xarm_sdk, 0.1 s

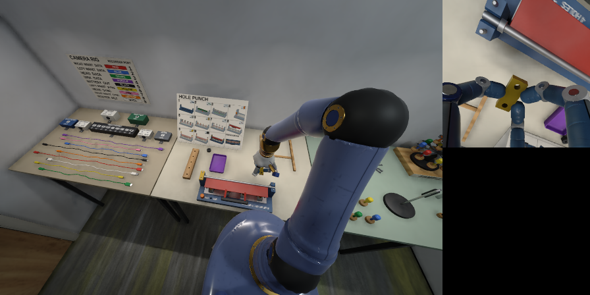R 423 49 121, 0 0 -100, -1 100 0, 18, tips 0 -23 132, 11 8 131, -11 9 131. Base. Camera 14 165 790, 61 11 -79, 18 -98 0
arm.set_servo_cartesian([423.0, 49.3, 121.4, -180.0, 0.2, -179.7])
arm.set_gripper_position(105)
arm.move_thumb(0.0, -23.1, 132.4)
arm.move_index(10.7, 8.3, 131.3)
arm.move_middle(-10.7, 8.6, 131.1)
base.move(0.0, 0.0, 0.0)

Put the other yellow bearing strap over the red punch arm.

arm.set_servo_cartesian([384.2, 10.8, 121.2, -179.8, -0.4, -179.7])
arm.set_gripper_position(18)
arm.move_thumb(0.0, -14.9, 128.3)
arm.move_index(10.6, 0.5, 129.0)
arm.move_middle(-9.8, 1.9, 128.6)
base.move(0.1, -0.2, 0.0)
